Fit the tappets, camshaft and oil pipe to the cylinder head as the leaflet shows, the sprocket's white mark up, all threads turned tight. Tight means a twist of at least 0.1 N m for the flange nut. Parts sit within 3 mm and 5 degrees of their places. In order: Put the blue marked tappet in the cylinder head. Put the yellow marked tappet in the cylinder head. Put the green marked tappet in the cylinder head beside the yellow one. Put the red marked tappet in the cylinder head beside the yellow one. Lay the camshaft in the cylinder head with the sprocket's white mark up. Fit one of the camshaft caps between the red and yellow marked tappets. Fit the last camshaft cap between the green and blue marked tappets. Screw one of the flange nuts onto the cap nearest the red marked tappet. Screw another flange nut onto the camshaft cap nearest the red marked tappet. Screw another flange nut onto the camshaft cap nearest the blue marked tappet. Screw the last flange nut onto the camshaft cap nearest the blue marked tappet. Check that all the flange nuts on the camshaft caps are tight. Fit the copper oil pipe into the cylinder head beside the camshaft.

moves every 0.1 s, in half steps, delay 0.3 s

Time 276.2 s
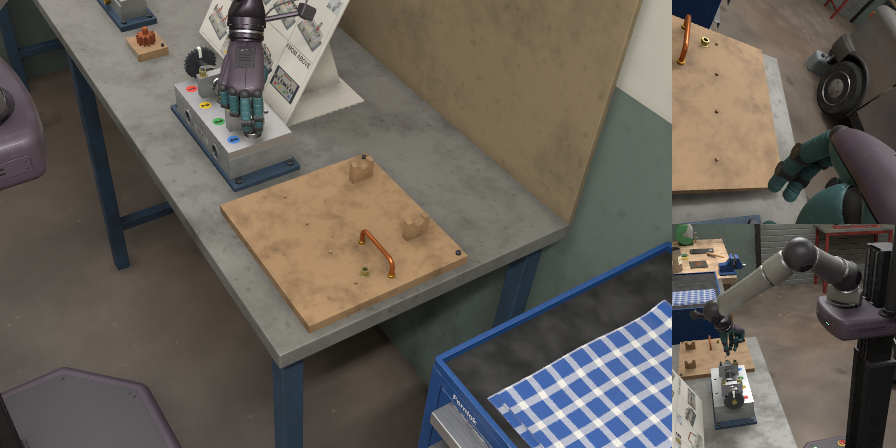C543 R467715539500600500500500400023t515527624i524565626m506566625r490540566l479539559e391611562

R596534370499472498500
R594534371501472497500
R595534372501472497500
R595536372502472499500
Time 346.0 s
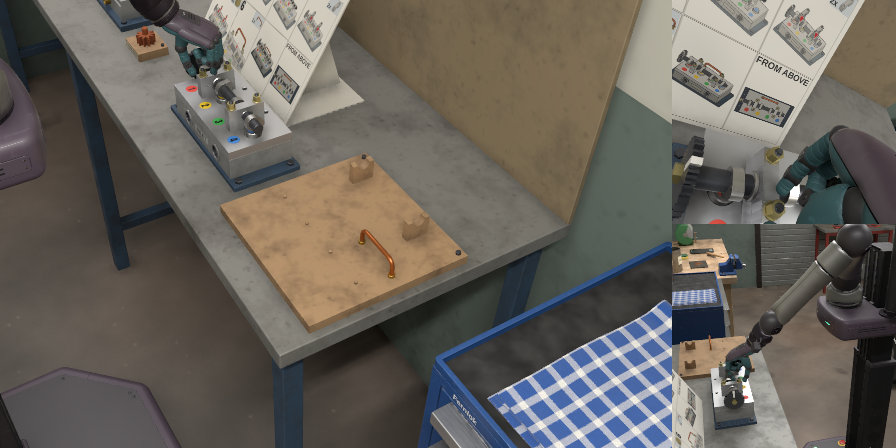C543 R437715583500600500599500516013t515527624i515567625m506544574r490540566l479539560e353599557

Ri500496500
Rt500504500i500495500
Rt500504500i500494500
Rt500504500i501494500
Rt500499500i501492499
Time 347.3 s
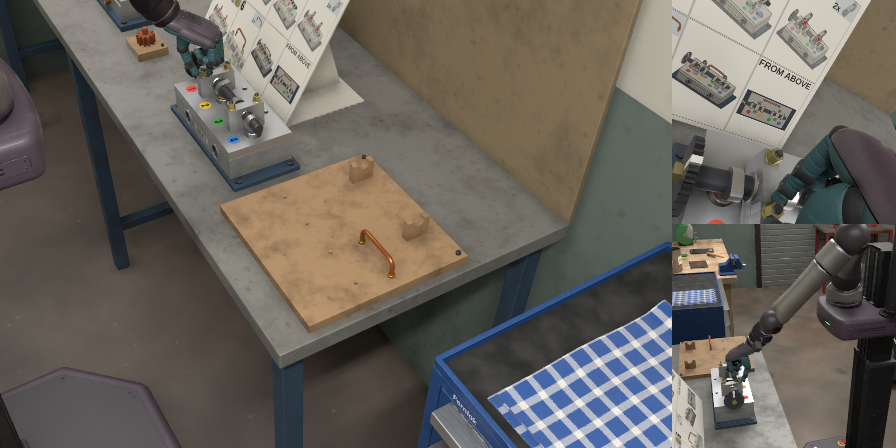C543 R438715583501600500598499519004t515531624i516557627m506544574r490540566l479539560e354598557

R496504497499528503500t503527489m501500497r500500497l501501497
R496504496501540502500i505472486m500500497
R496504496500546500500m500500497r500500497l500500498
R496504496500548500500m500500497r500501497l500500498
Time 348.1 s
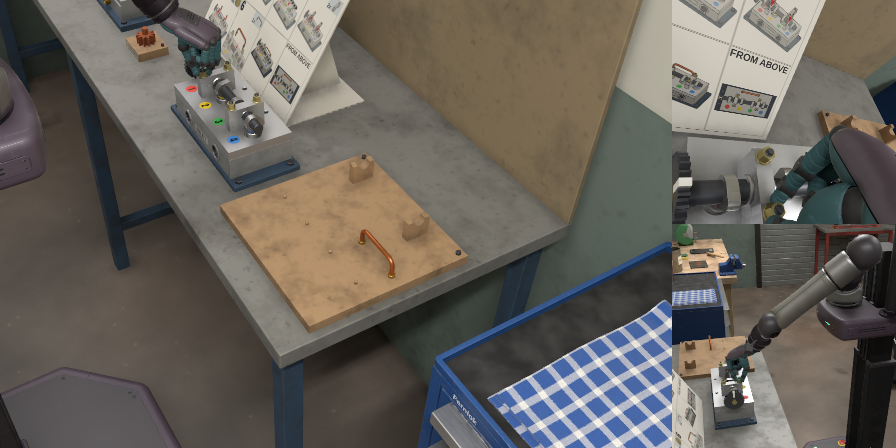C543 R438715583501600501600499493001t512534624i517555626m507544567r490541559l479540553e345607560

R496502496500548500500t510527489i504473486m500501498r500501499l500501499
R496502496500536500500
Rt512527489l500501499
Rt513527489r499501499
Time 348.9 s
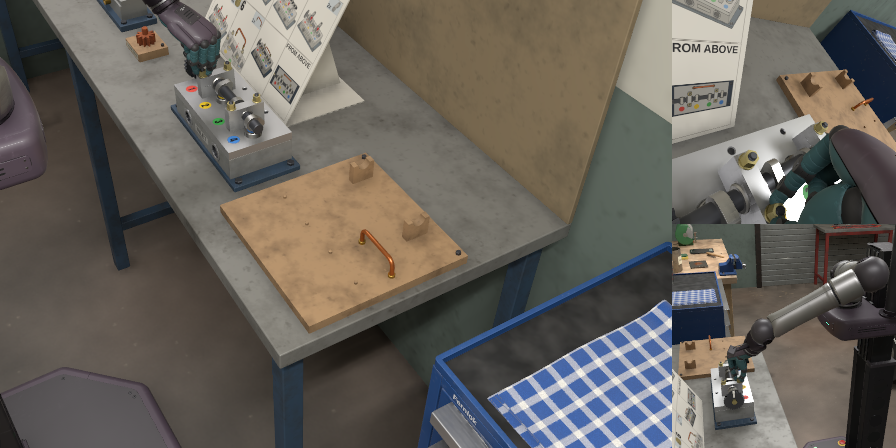C543 R438716583501600501590499457000t509534623i518554625m507545563r490542556l478542551e338621564

Rt504507498i501493497
Rt500499500i501500500
Rt500497500i501503500
Rt500495500i500504500
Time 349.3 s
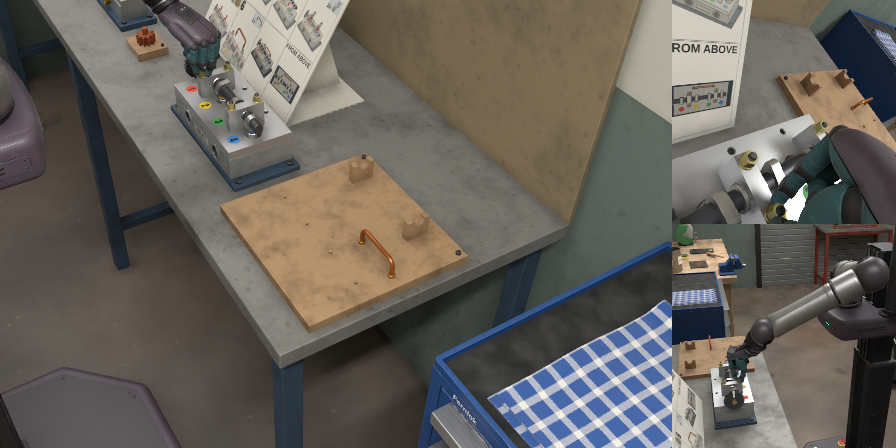C543 R438715583501600501590499457001t509534623i516555626m507545563r490543556l478542551e338621564

Rt503491500i499511499m500499505r500500503l501498504
R497502495t504496500i497512499m500499504r500499504l500499503
Rt504499501i497512500m500498508r500498507l501498506
Rt503501501i499502501m500500506r500499504l500499503
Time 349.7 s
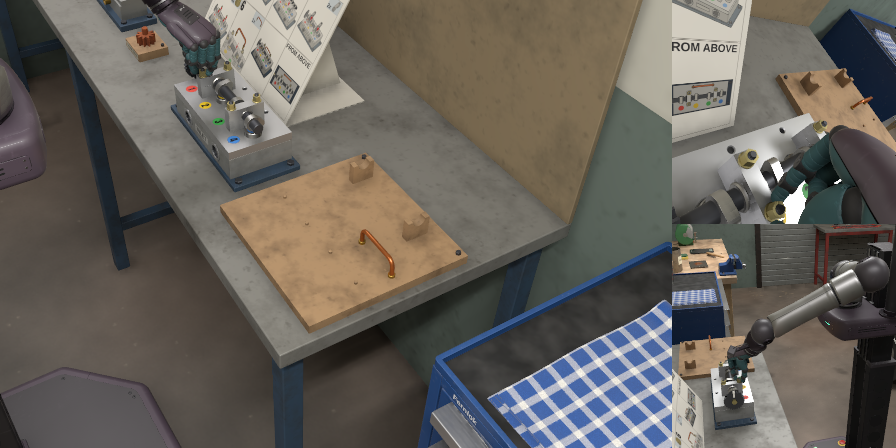C543 R437716583501600500590499457007t509530623i517558625m507545563r490543556l478542551e338621564

Rm500500502r500501503l500500503
Ri500496500m500500502r500500502l500500502
Rm500500502r500500502
Rl501500501
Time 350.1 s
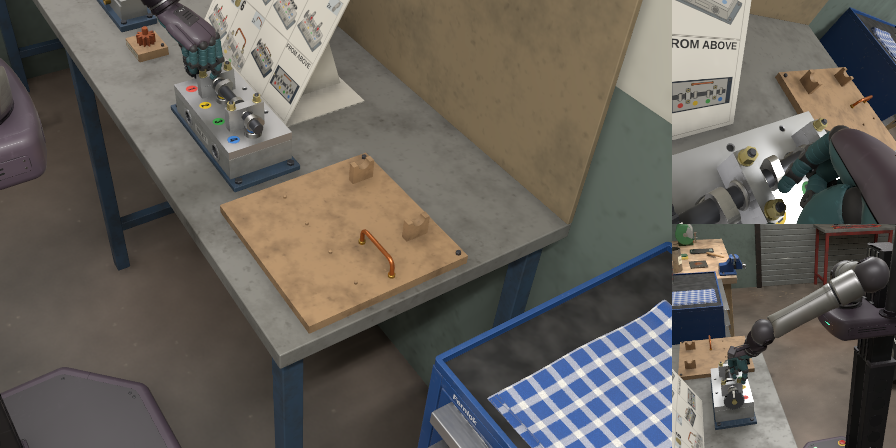C543 R437716583501600500590500457015t514527624i515569626m507543571r490541563l478539557e338621564

Rm500500502r500500501l501500501
Rr500499501
R501496497
R500482496r500499501
R504466489501498502500
R518460464501494502500e506466490
R537464435501490502500e524454490
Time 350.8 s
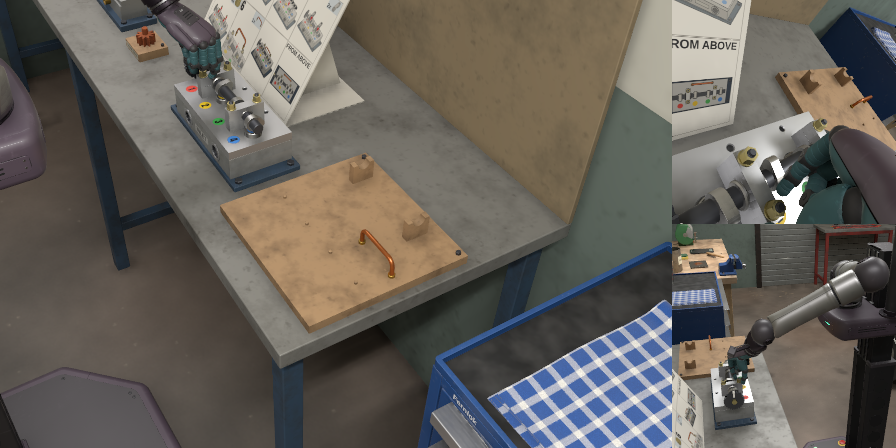C543 R437716583501600500590500457013t514527625i515566625m507543574r490540566l479539559e338621564

R553476409500488500500e541448493
R561484398500488500500
R562492395500486500500
R558500397500486500500
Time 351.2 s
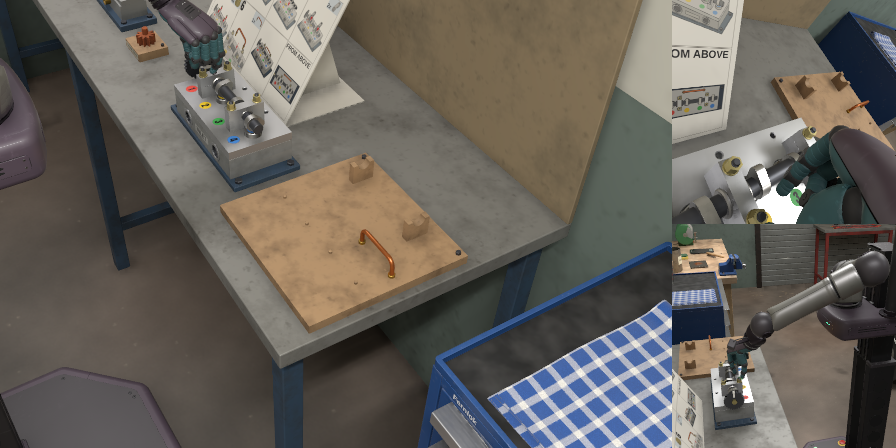C543 R439711579500600500591500459013t514527625i515566625m507543574r490540566l479539559e339617563

R548510416500488500500
R533520437500490500500
R520526463
R510528479
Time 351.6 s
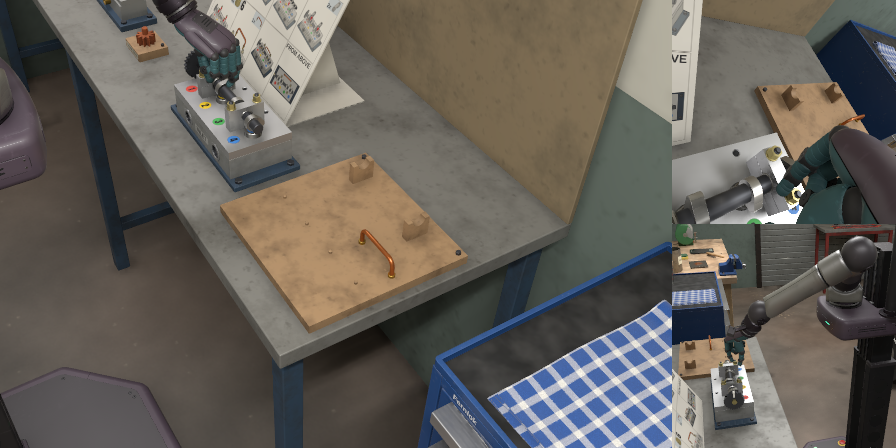C543 R448709566499600500593501464013t514527625i515566625m507543574r490540566l479539559e350607562

R504526489
R499522494
hold
hold
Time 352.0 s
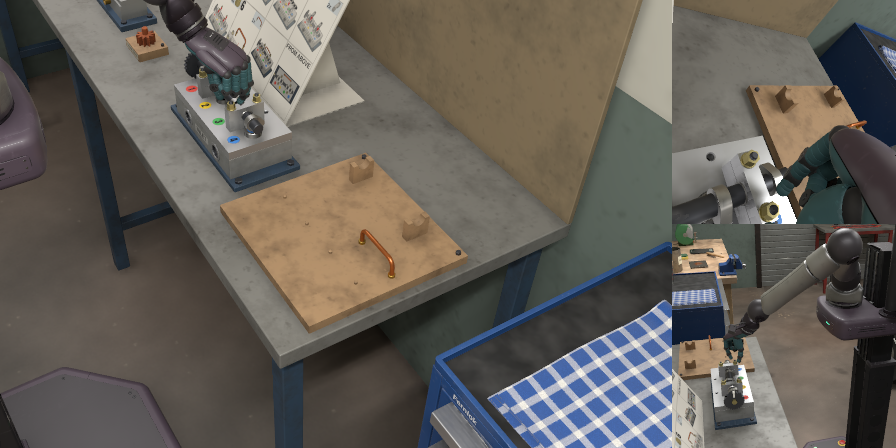C543 R453712557499600500595501469013t514527625i515566625m507543574r490540566l479539559e359604561

hold
hold
R499500498500504500500
R500498500500508500500t501506500i501495500
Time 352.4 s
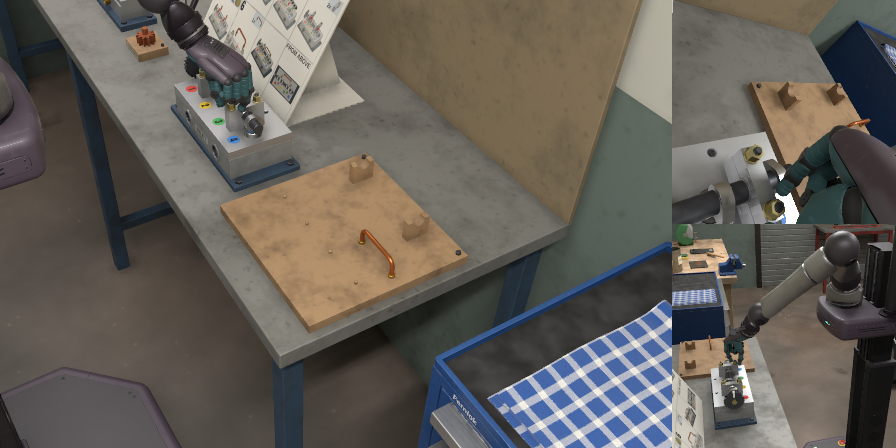C543 R453716556499600500595501470013t514527625i515566625m507543574r490540566l479539559e360605562

hold
Rt500505500i500495500
Rt500505500i500495500
R500498496500502500500t500505500i500495500
Rt500503500i500498500
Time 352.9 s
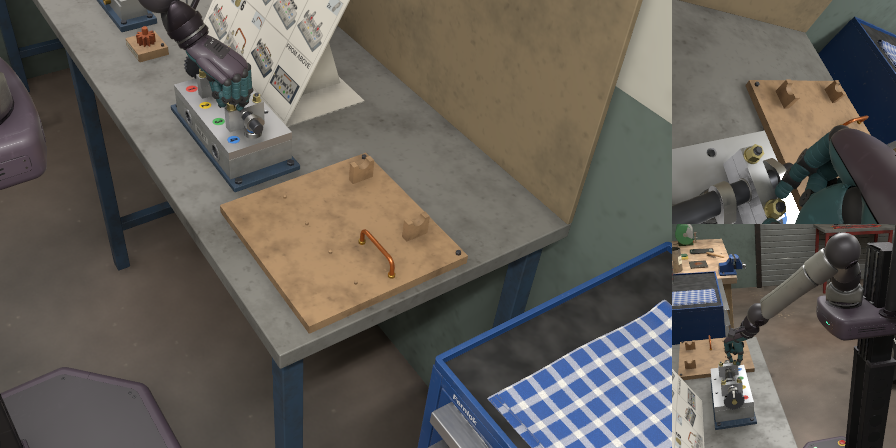C543 R453716557499600500594501467007t515531625i516563625m507543574r490540566l479539559e359607563

Rt500508497i501492497r500500499
Rt502518493i503482493m500500497r500500497l500500498
Rt503527488i505473487
Rt503527488m500500497r500500497l501500497
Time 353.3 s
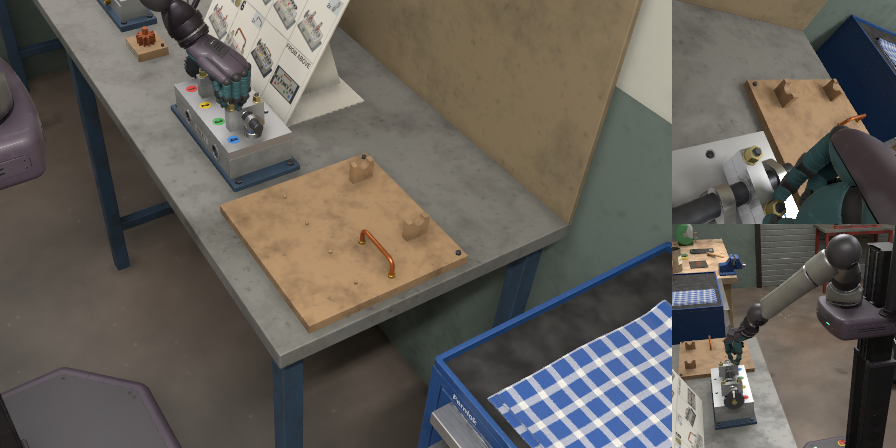C543 R453716557499600500594501466003t515534625i515560626m507543574r490540566l479539559e359607563

R500500500502502499500t502527488i505472487m500500497r500500497
R502500499502514499500m500500497r500500497l501501498
R502500499502530499500m500500497r500500497l500501498
R500500500500542500500
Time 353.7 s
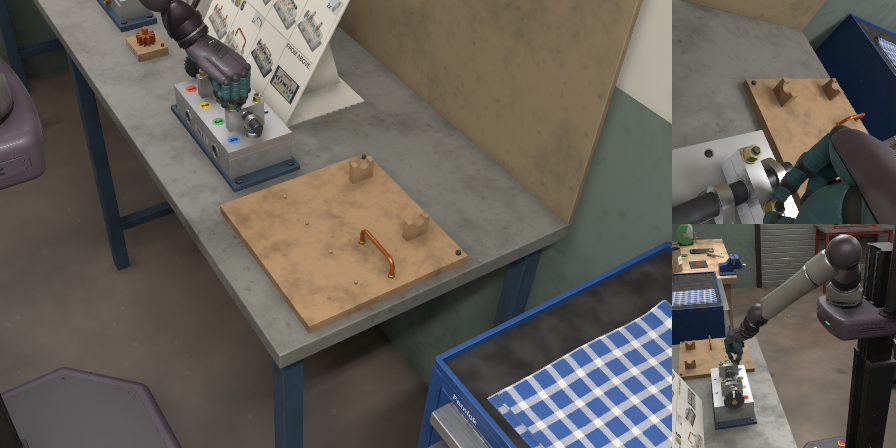C543 R453716556499600500594500465001t516536624i516559626m507543571r490540563l478539557e359608563

R500498500500550500500m500500497r500501497l500500498
R502498499500552500500
R501498497501552502500t505527488m500500497r500501498l500501498
R501498497501552502500
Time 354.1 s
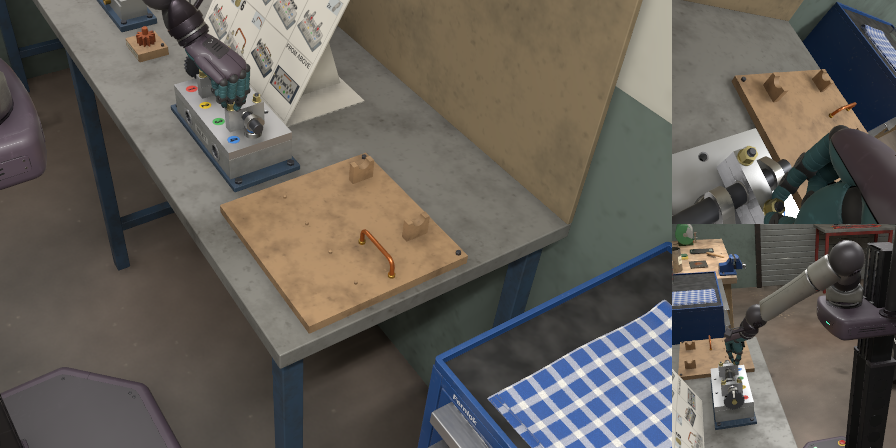C543 R453716556500600500591500458000t515536624i516558626m507543568r490540560l479540554e356612565

R500498496501550502500
R500498496500538500500t509527488m500501499r500501499l500501499
Rt510525490i503477489
Rt511523491i502479490m500501499r500501499
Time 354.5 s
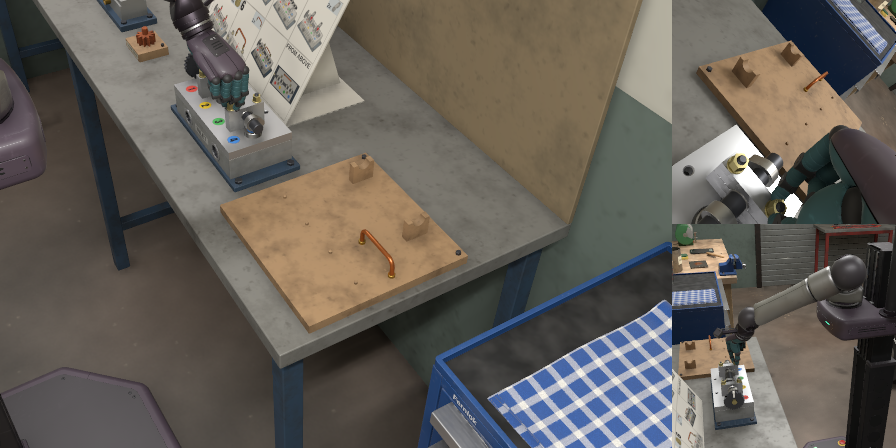C543 R453716557500600500574500433000t511536624i517557625m507543564r490541557l478541552e354621568

Rt512525490i503478489r499502499
R498498496t512528488i503475488
Rt512528488
Rt510522492i502481492
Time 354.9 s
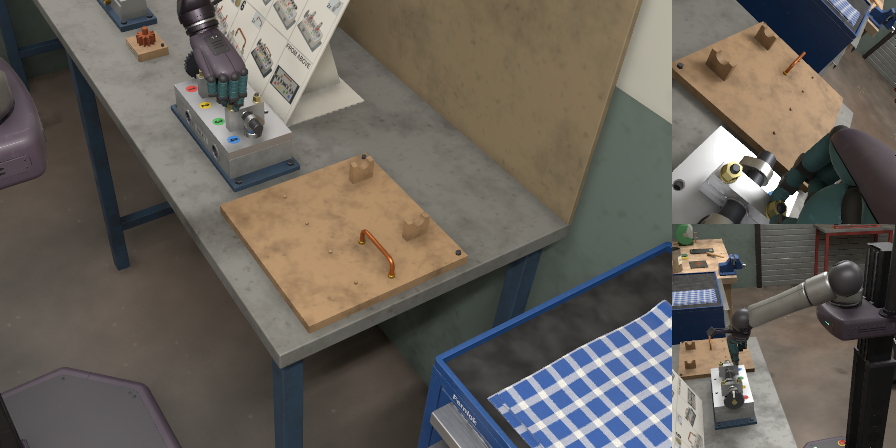C543 R454716557500600500562500422000t510536624i517557625m507544563r490542556l478542551e355624569

Rt503507498i500493498
Rt500499500i500501500
Rt500497500i501503500
Rt501496500i501505500
Rt503492500i499508500m500499505r500500503l501498503
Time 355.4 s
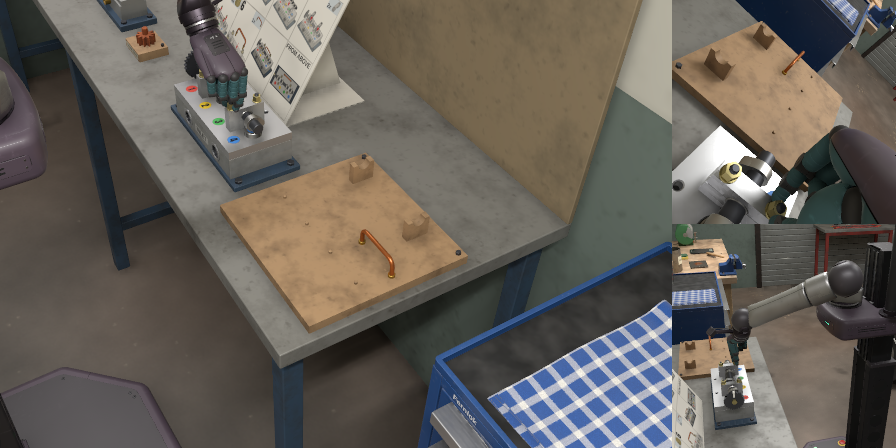C543 R454716557500600500562500421001t510535624i517558626m507545563r489543556l478542551e355625569

Rt504494500i498506500m500498507r500498506l500499503
Rt503497500m500499507r501496505l500499504
Rt502500500m499500506r500498505
Ri499500500m499501504r500501503l501498504
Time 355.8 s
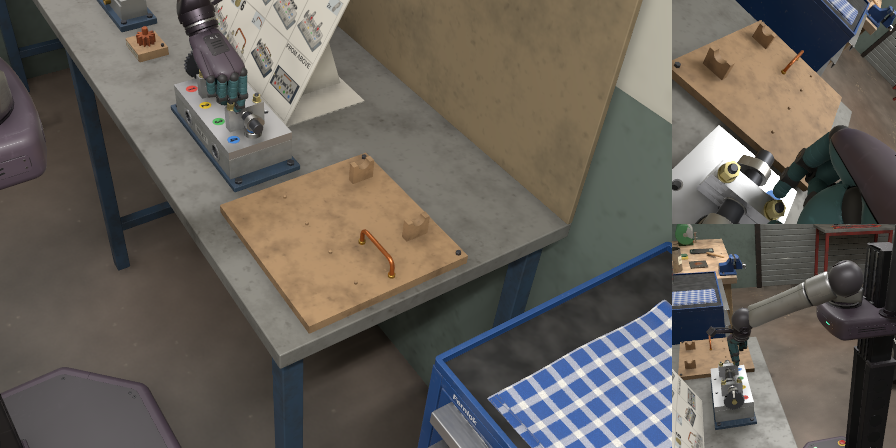C543 R453716557500600500562500421011t512528624i517565626m507544566r490543558l478541553e355624569

Rm500500502r500501503
Rm500500502r500500502l501499503
hold
Rr500500501
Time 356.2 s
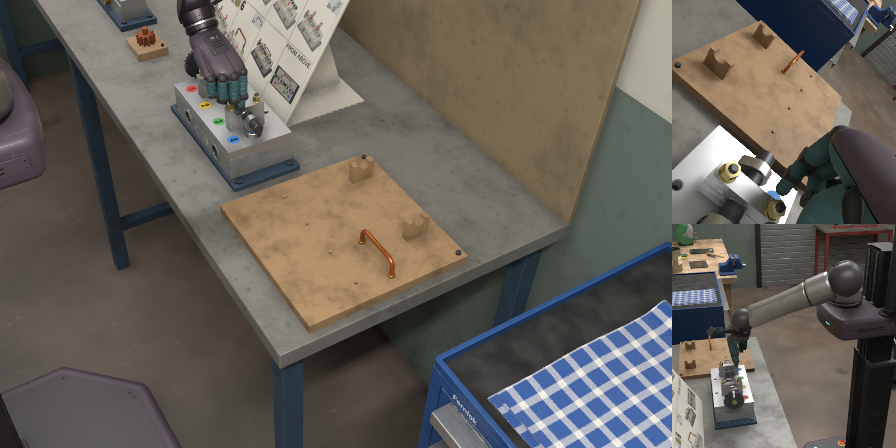C543 R453716557500600500562500421013t514527624i515567626m506543573r490541564l478539557e355625569

Rr500500501
R498496496
R498482496
R501468497500494500500
R508462503500476500500e490470489
R517466507500458500500e496462487
R524476513500442500500
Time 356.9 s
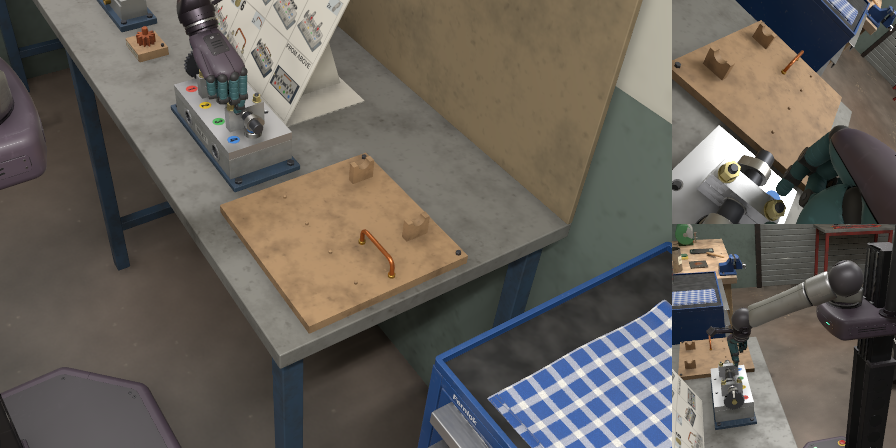C543 R453716557500600500562500421013t514527624i515567626m506543574r490540566l479539559e355624569

R532484515502434499500
R537490520502432499500
R539492521502430499500
R537498520500432500500
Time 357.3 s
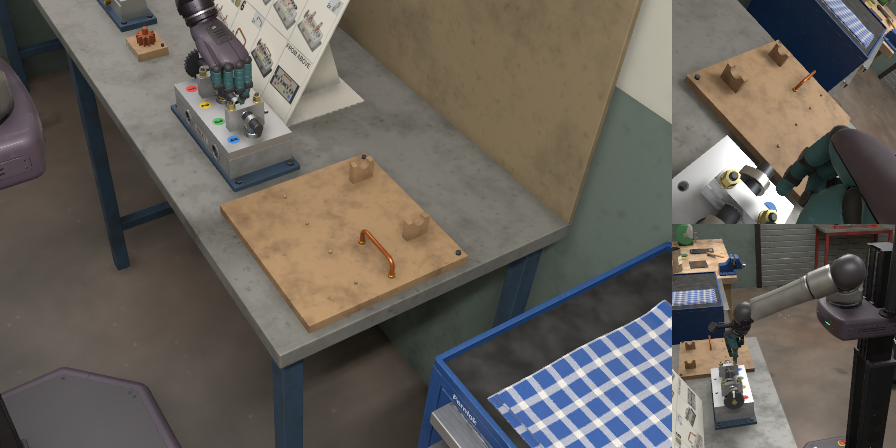C543 R455710558500600500574500433013t514527624i515567626m506543574r490540566l479539559e354619567

R533504517502432499500
R524512513502438499500
R517518507501446497500
R509522504501462497500
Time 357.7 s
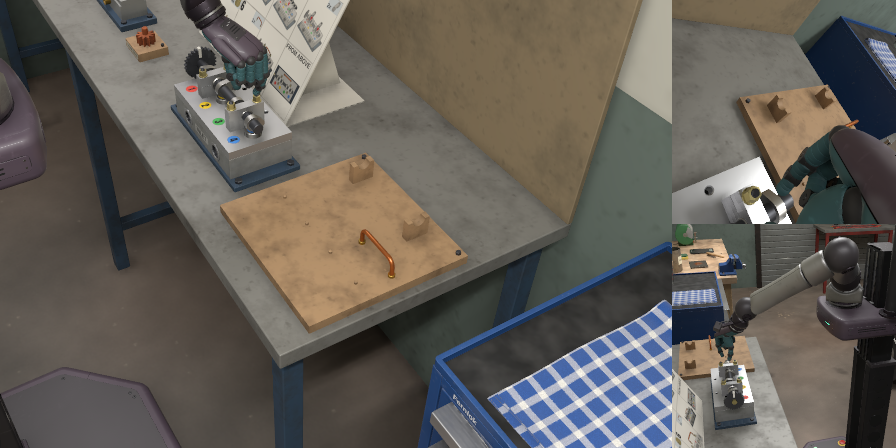C543 R461709561499600500593501464013t514527624i515567626m506543574r490540566l479539559e362608564

R504524503
R500524500
R499520498
hold
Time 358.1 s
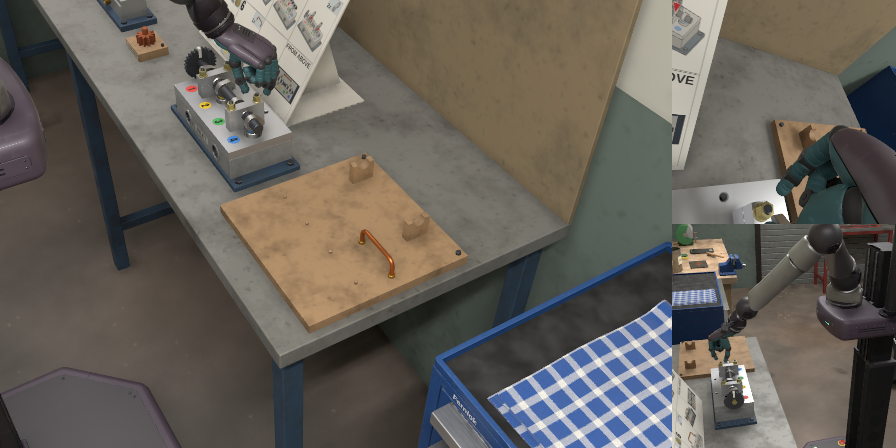C543 R465712563500600500600500493013t514527624i515567626m506543574r490540566l479539559e375598557

hold
R500502496
hold
hold
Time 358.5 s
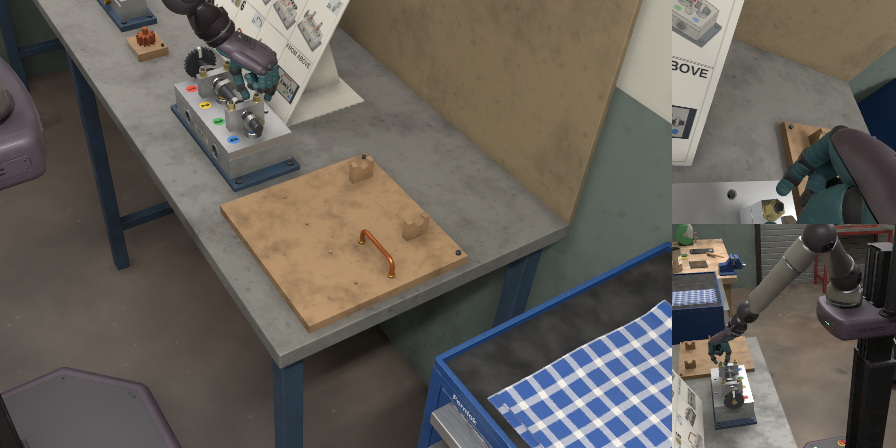C543 R465715564500600500600500497013t514527624i515567626m506543574r490540566l479539559e378598557

R499500498500502500500
R499500498500504500500t500504500i500494500
hold
Rt501504500i501494500
Rt501504500i501494500
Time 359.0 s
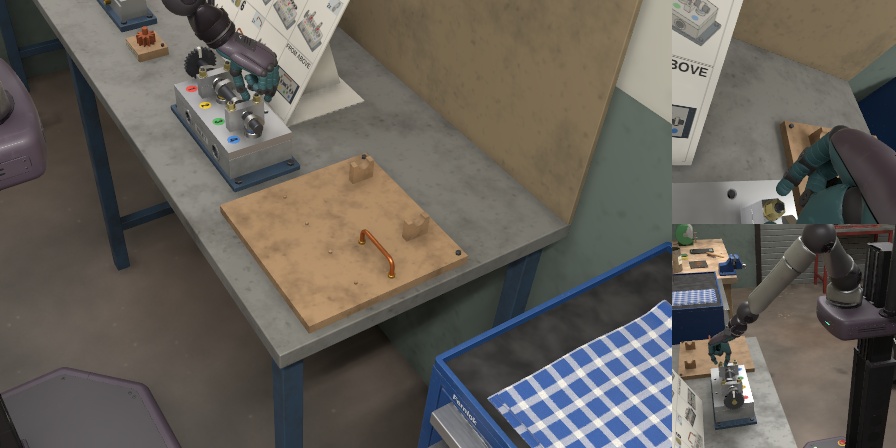C543 R465716563500600500600500496013t515527624i515567626m506543574r490540566l479539559e378598557

Rt501504500i501494500
Rt501500500i500494500
Rt501505498i501493497m500500499r500500499
Rt502516495i503483493m500500497r500500497l500501498
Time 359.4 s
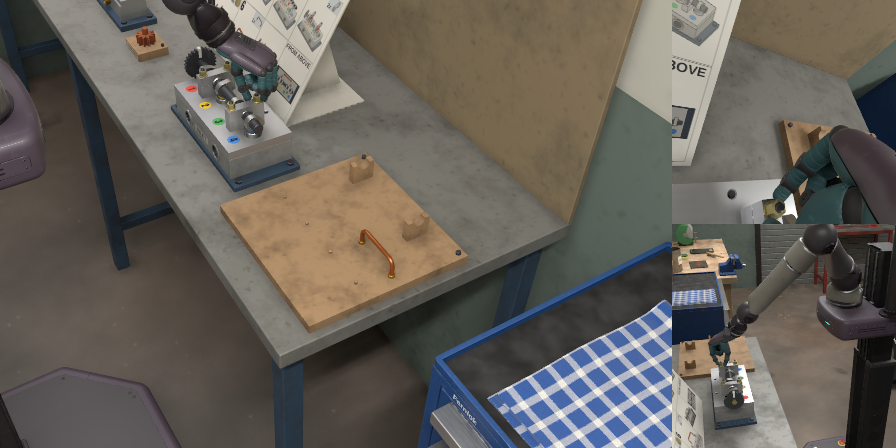C543 R465716563500600500600500495005t515531624i516559626m506543575r490540566l479539559e377599558

Rt503525490i505475487l501500497
Rt502525490i505473486m500500497r500500497l501500497
R496500497500502500500t502525490i505471486m500500497r500500497l501500498
R498500496501514502500m500500497r500500497l500500498
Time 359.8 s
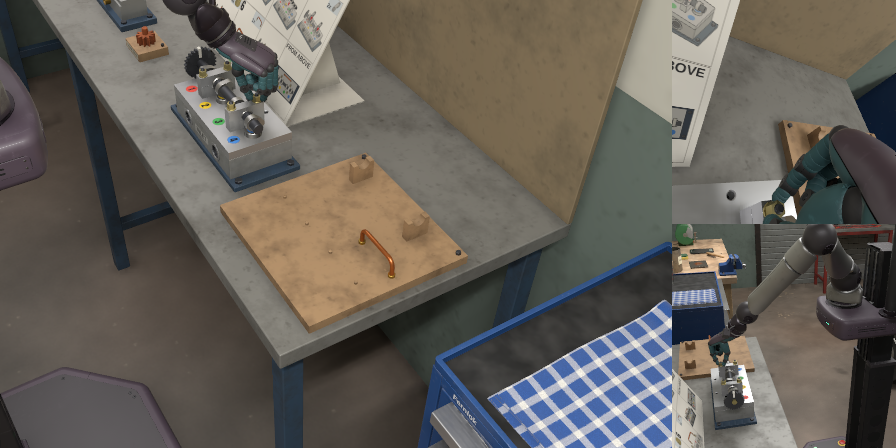C543 R465716563500600500600500495002t515533624i516557626m506543573r490541564l479539558e377599558

R498500496501528502500i505471485m500500497r500500497l500500498
R498500496501540502500m500500497l500500498
R498500496500548500500t503525490m500500497r500501497l500501498
R498500496500550500500
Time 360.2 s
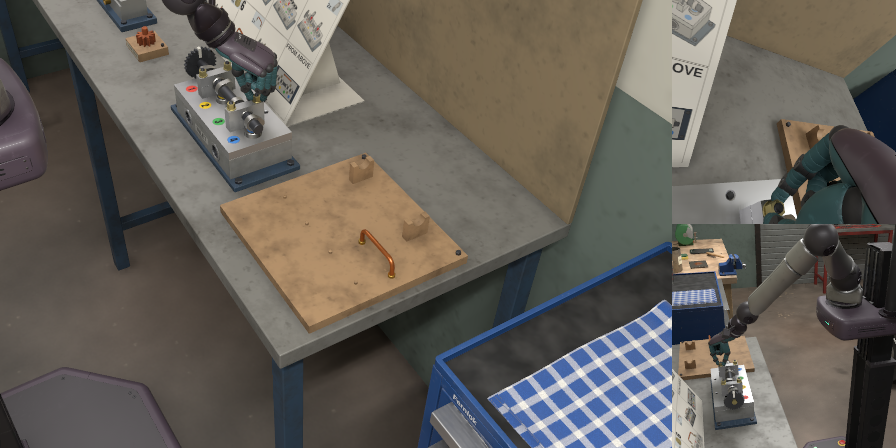C543 R465716563501600500600500493001t515534624i517557626m506543569r490540561l479539555e376600559

R496500497500552500500t505525490m500500497r500501498l500501498
R496500497501552502500
R498498496501552502500
R498498496499550503500t508525490i505472486m500501499r499501499l500501499
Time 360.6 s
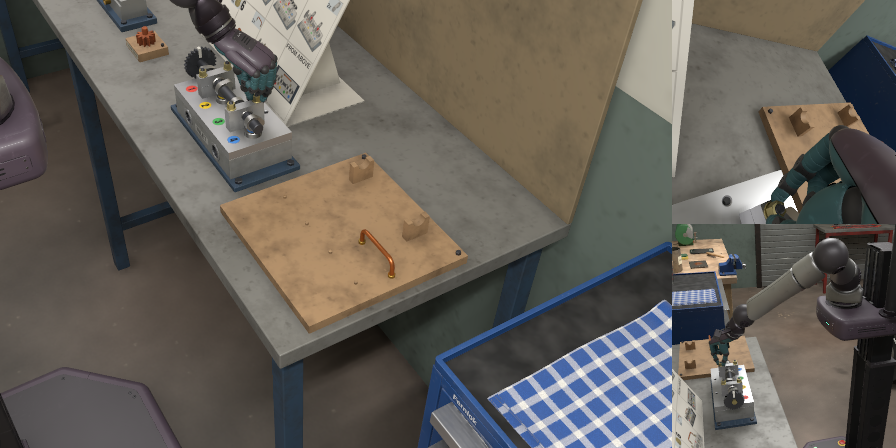C543 R465716563501600500595499469001t513534623i517557626m506543566r490541558l479540552e367610565

R498498496498548501500
R496498497498536501500
Rt510525490i505474487m500501499r500501499
hold
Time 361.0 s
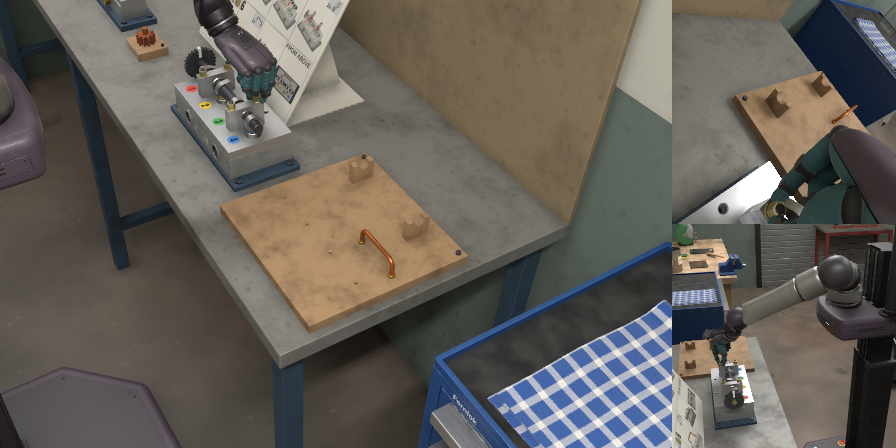C543 R465716563501600501585500447000t511535623i517556626m506544564r490542557l478541551e362621569

hold
hold
R498498496t511525490
R498498496501502502500
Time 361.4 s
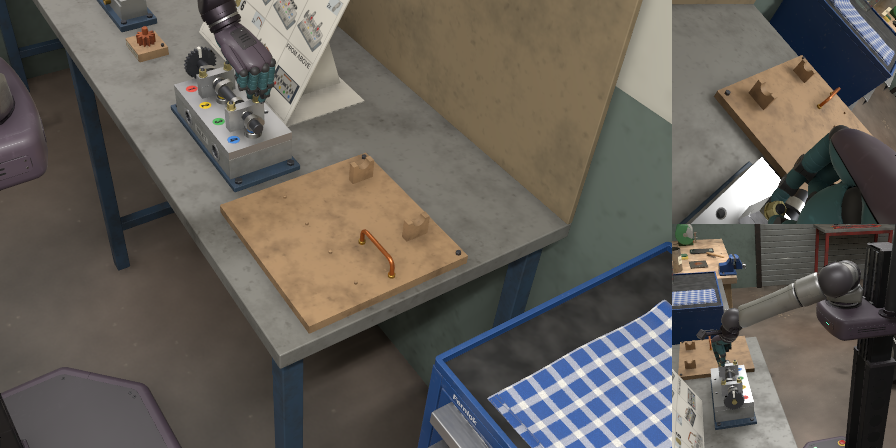C543 R465716563501600500576499435001t511535623i517556625m506545562r490543556l478542551e362626570

R498498496501512502500e502514504
R498498496503522501500t509520493i503480491
R498498496500522500500t503507498i501493497
Rt500499500i500501500
Rt500497500i500503500
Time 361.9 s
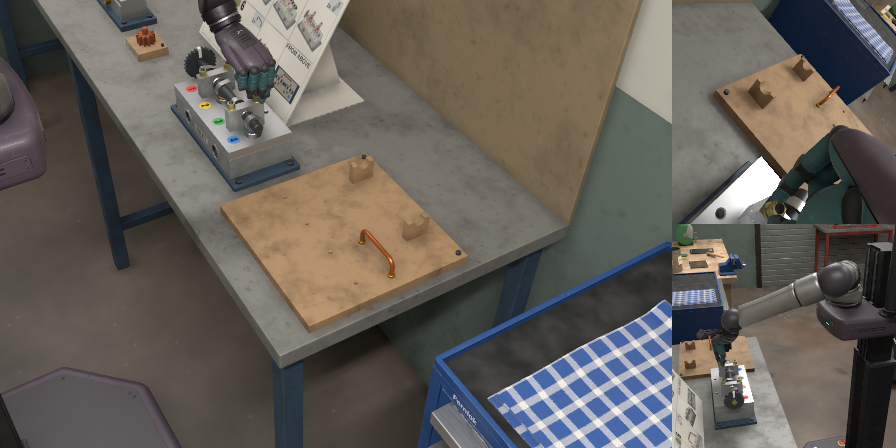C543 R465716563500600500575500434001t512535623i517556625m506545562r490543556l478542551e362626570

Rt500495500i500504500
Rt502492500i499508499m500499505r500498504l500499504
Rt502496501i498508500m500499504r500499503l500499503
Rt502498501i498505500m500499507r500498506l501498505
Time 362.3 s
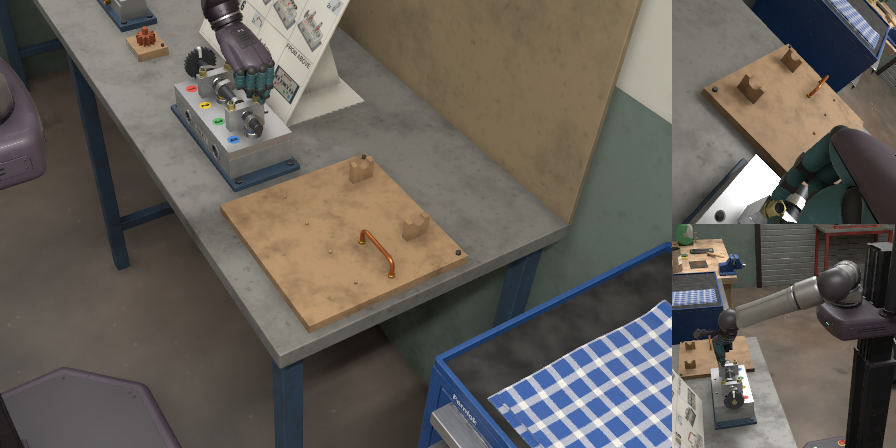C543 R464716563500600500569500427004t511533624i517559626m506545562r490543556l478542551e362629571

R499500498t502500500i499501500m500500504r500499504l500500503
Ri500499500m500501504l500500503
Rt501500500m500500502r500500502l500500502
Rm500500502r500500502
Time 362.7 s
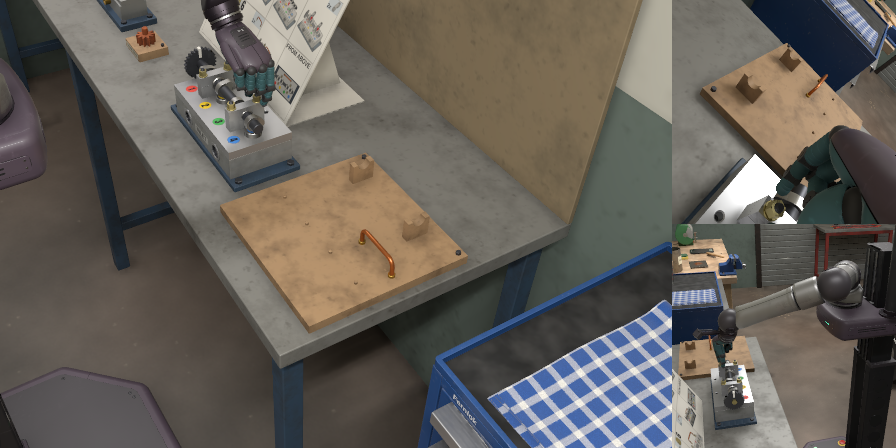C543 R464716563500600500568500427014t513527624i515567625m506544566r490541559l478541554e363629571

Rm500500502r500500502l501500502
Rm500500502r500500502
Rr500500502l501500501
R501496497m500500502l500499501
R501484497
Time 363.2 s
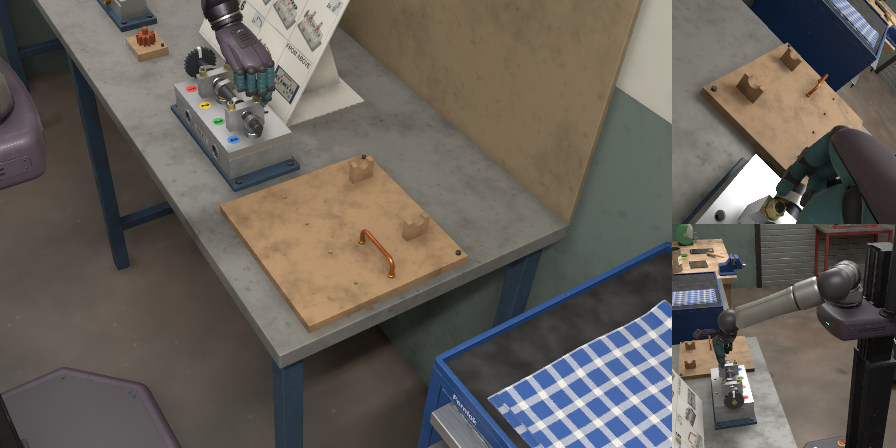C543 R464716563500600500568500427013t515527624i515567626m507544571r490540564l478540558e363629571

R501472497
R498462496
R498460496
R498470496
hold
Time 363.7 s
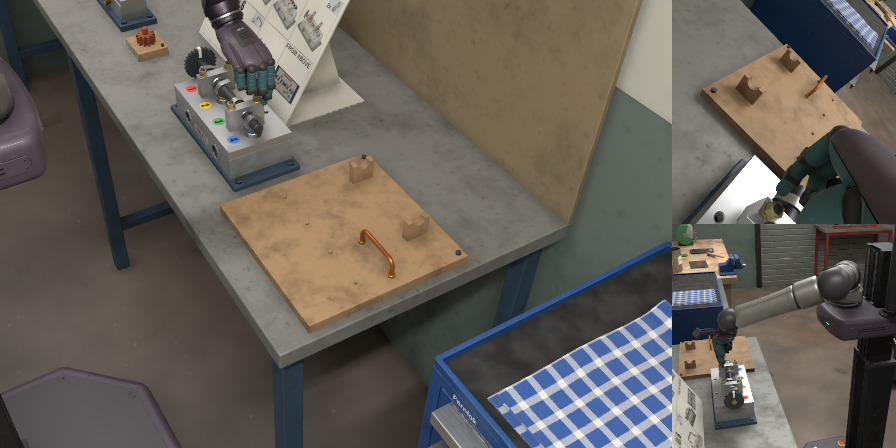C543 R465714563500600500568500427013t515527624i515567625m507544574r490540566l478539560e363628571

hold
hold
hold
hold
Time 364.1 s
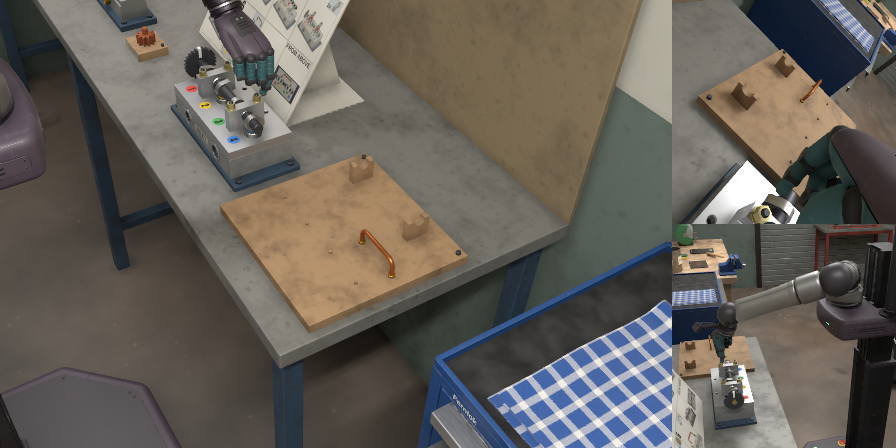C543 R464710563500600500568500427013t515527624i515567625m507544574r490540566l478539560e362625570

Rt500496501i500506501m499499504
Rt500484502i500519502m499502520
Rt500471501i502529501m498522542
Rt500468498i506528498m499555543
Rt500477497i506520497m501555527
Ri506509497m502536506
